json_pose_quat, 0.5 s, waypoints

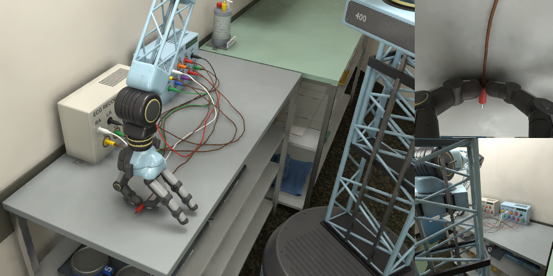R 777 -87 6, 6 12 -99, -64 76 6, 4, tips 0 -15 157, 30 126 155, 0 12 160, -30 126 155. Base. Camera 1048 683 790, -42 -71 -57, -87 48 4
{"arm": {"position": [0.777, -0.087, 0.006], "rotation": [0.048, -0.341, 0.938, 0.048], "gripper": 0.004, "thumb": [0.000, -0.015, 0.157], "index": [0.030, 0.126, 0.155], "middle": [0.000, 0.012, 0.160], "ring": [-0.030, 0.126, 0.155]}, "base": [0.000, 0.000, 0.000]}

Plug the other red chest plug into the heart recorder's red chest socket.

{"arm": {"position": [0.777, -0.088, 0.004], "rotation": [0.047, -0.341, 0.938, 0.048], "gripper": 0.019, "thumb": [0.000, -0.024, 0.158], "index": [0.030, 0.125, 0.156], "middle": [0.000, 0.020, 0.160], "ring": [-0.030, 0.125, 0.156]}}
